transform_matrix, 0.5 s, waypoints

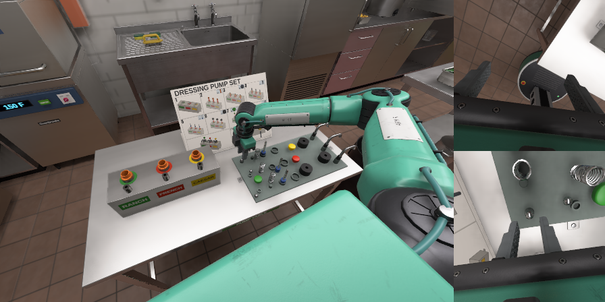R 547 -328 56, 0 0 -100, -100 8 0, 30. L 449 392 276, 0 0 -100, 26 -97 0, 110. Base. Head -27 48. Camera 125 -35 650, 59 -30 -75, -46 -89 0
right matrix: -0.079 -0.997 0.004 0.547 -0.997 0.079 0.001 -0.328 -0.001 -0.004 -1.000 0.056; gripper: 0.030
left matrix: 0.966 0.259 -0.004 0.449 0.259 -0.966 0.000 0.392 -0.004 -0.001 -1.000 0.276; gripper: 0.110
base: 0.000 0.000 0.000
head: -0.474 0.843

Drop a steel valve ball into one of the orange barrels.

right matrix: -0.079 -0.997 0.004 0.546 -0.997 0.079 0.001 -0.329 -0.001 -0.004 -1.000 0.020
head: -0.472 0.843
